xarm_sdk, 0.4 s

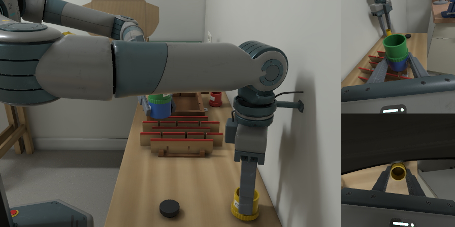R 600 -658 32, 3 -1 -100, -52 -86 0, 45. L 505 -333 92, 8 -91 -41, -100 -9 0, 58. Base. Camera 338 -1086 427, 23 88 -41, 97 -25 0
right.set_servo_cartesian([599.8, -658.5, 32.1, -179.9, -1.8, -31.2])
right.set_gripper_position(301)
left.set_servo_cartesian([505.5, -333.4, 91.9, 179.9, -66.0, -84.7])
left.set_gripper_position(388)
base.move(0.0, 0.0, 0.0)

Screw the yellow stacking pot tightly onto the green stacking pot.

right.set_servo_cartesian([599.5, -657.9, 42.6, -179.7, -2.1, -30.7])
right.set_gripper_position(274)
left.set_servo_cartesian([505.5, -333.3, 92.1, 179.9, -66.0, -84.7])
left.set_gripper_position(349)
base.move(-0.1, -0.1, 0.0)
